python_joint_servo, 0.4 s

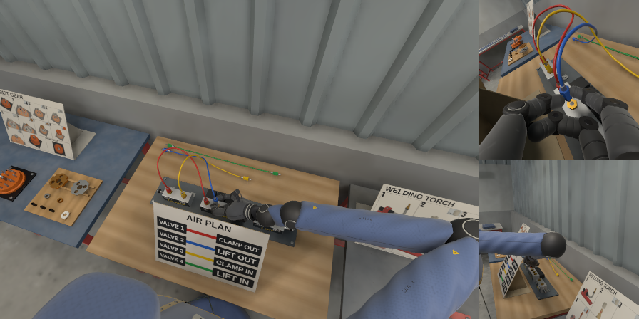R joints 96 43 -120 135 -10 -15 -160, 535 98 121, 13 82 -55, 82 -40 -40, 0, tips 0 -2 168, 15 26 177, -15 -25 119. Torso joints 708. Base. Camera 195 -134 1063, 52 19 -84, 33 -94 -1
arm.servo_j([1.669, 0.742, -2.088, 2.365, -0.174, -0.257, -2.790])
arm.gripper.move(0.000)
arm.move_thumb(0.000, -0.002, 0.168)
arm.move_index(0.015, 0.026, 0.177)
arm.move_middle(-0.015, -0.025, 0.119)
torso.move(0.708)
base.move(0.000, 0.000, 0.000)

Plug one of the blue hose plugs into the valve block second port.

arm.servo_j([1.644, 0.725, -2.096, 2.370, -0.174, -0.332, -2.861])
arm.move_thumb(0.000, 0.015, 0.156)
arm.move_index(0.015, 0.003, 0.169)
base.move(0.000, 0.000, -0.001)
